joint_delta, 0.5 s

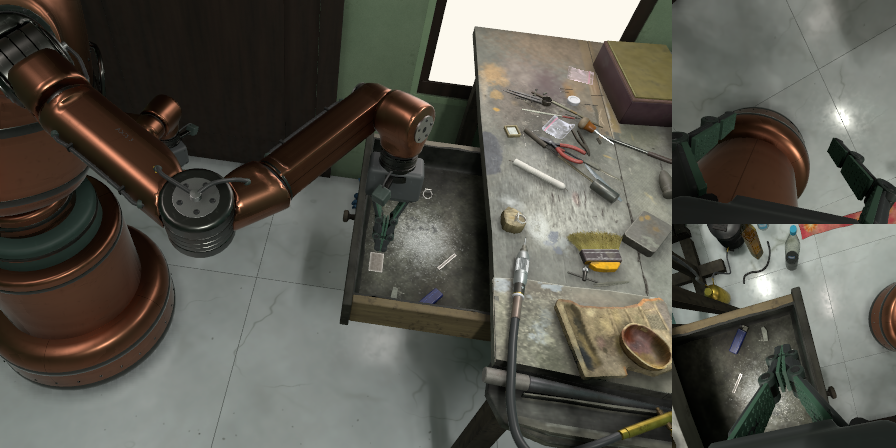R joints 24 79 -6 91 73 -104 -37, 510 -681 750, -13 -12 -98, -70 71 1, 0. L joints 11 -4 -54 97 -3 -100 56, 347 -56 430, -1 0 -100, 0 -100 0, 138. Torso joints 220. Camera 13 -1098 1584, 42 47 -78, 79 -61 6

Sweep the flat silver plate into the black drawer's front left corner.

R451525555535523519513501 L506505493514479504505500 T448
